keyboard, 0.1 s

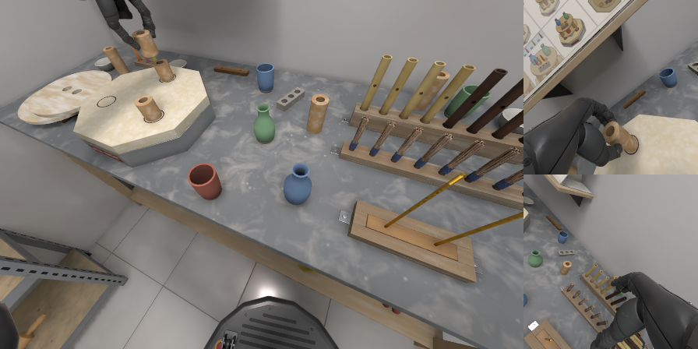R 252 23 168, 0 100 0, 18 0 98, 96, tips 15 -12 123, 21 106 124, 4 106 125, -13 107 122, -28 104 102. L -295 168 517, 8 98 18, -43 20 -88, 32, tips 14 -21 124, 24 -68 126, 6 -68 125, -10 -43 56, -22 -42 51. Base. Camera 358, -5 83 56, 100 7 0

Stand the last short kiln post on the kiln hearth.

L> a21 s10 e2 x15
